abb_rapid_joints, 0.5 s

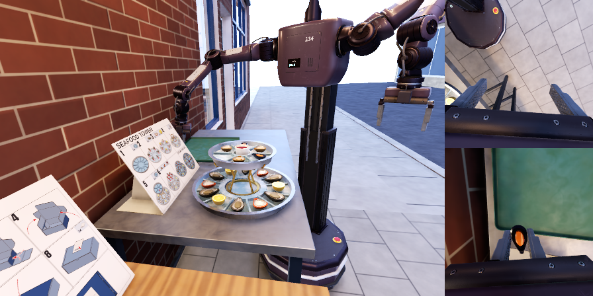R joints 83 63 -120 70 -50 2 56, 488 -519 95, 10 -10 -99, -69 71 -14, 27. L joints 25 134 -55 143 -47 9 116, 213 411 278, 0 0 -100, 0 100 0, 110. Torso joints 846. Base. Camera 1156 541 482, -65 -69 -33, -72 69 -5
T_ROB_R: MoveAbsJ [82.6,62.9,-119.6,69.5,-49.9,1.8,56.5], vmax, fine, tool0;
T_ROB_R: g_MoveTo 26.9;
T_ROB_L: MoveAbsJ [25.4,134.1,-54.7,143.3,-47.1,8.7,116.5], vmax, fine, tool0;
T_ROB_L: g_MoveTo 110.0;
Set_torso [846.4];
Set_base [0.0,0.0,0.0];

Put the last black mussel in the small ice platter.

T_ROB_R: MoveAbsJ [91.4,70.1,-118.9,98.9,-57.3,-9.8,48.0], vmax, fine, tool0;
T_ROB_R: g_MoveTo 21.7;
T_ROB_L: MoveAbsJ [25.2,133.7,-54.6,143.0,-47.1,8.4,116.6], vmax, fine, tool0;
Set_torso [847.7];
